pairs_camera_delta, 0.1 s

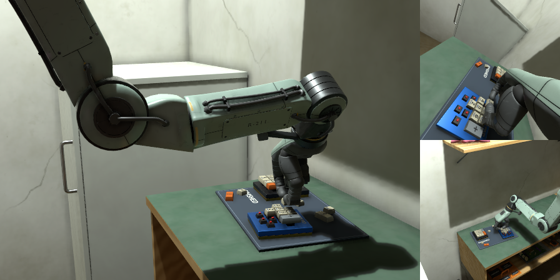R 156 126 960, 3 97 23, -11 -23 97, 3, tips 22 41 129, 24 72 130, 8 54 78, -13 51 69. Camera 394, -2 -97 -23

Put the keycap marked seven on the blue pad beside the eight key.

position x=-1 y=+4 z=+0 grip=-3 thumb thumb_x=+1 thumb_y=+4 thumb_z=-2 index index_x=+0 index_y=-3 index_z=-2 middle middle_x=+0 middle_y=-1 middle_z=+1 ring ring_x=+0 ring_y=+0 ring_z=+1
